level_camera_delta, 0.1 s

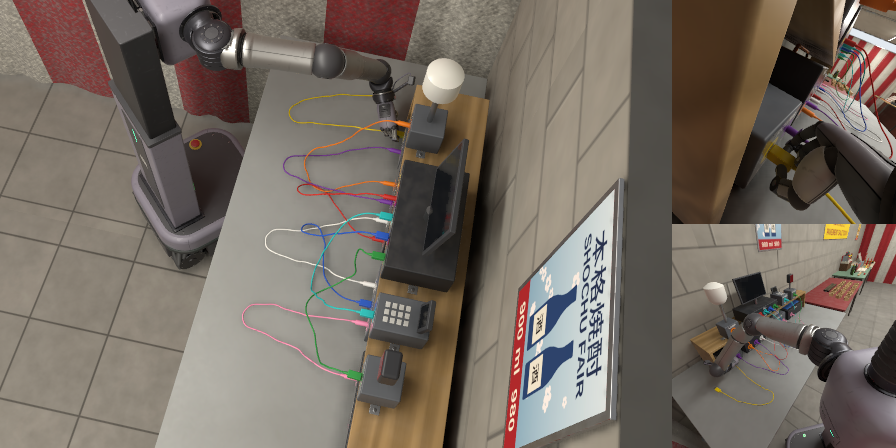R 312 1783 1120, 43 89 -16, -14 -11 -98, 4, tips 11 29 90, 15 53 93, 6 38 52, -8 36 47. Base. Camera 1816, 6 91 42, 100 -7 0

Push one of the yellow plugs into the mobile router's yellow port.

R505501500499499500496t508525481i507472476m500500501r500499501 B500500500
